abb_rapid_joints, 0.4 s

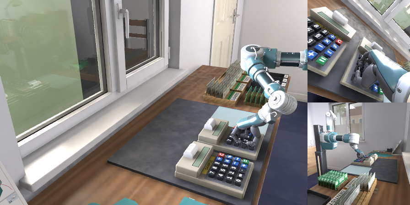R joints 88 19 -106 122 49 -99 128, 438 28 809, 2 3 -100, 93 -37 0, 7, tips 17 31 107, 19 61 109, 7 45 63, -10 43 56, -22 41 51. Torso joints 594. Base. Camera 656 982 1413, 13 -90 -42, -99 -13 -1
MoveAbsJ [88.2,19.0,-105.8,121.9,49.0,-98.7,128.1], vmax, fine, tool0;
g_MoveTo 7.5;
Set_thumb [17.3,30.8,107.0];
Set_index [18.8,61.0,108.6];
Set_middle [6.7,45.4,62.6];
Set_ring [-10.0,43.3,55.6];
Set_little [-22.0,41.5,50.6];
Set_torso [593.7];
Set_base [0.0,0.0,0.0];

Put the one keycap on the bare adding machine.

g_MoveTo 10.8;
Set_thumb [17.0,28.1,107.6];
Set_index [18.5,63.7,108.8];
Set_middle [6.7,45.1,63.0];
Set_ring [-10.4,42.6,55.8];
Set_little [-21.7,41.4,50.6];
Set_base [0.0,0.1,0.0];
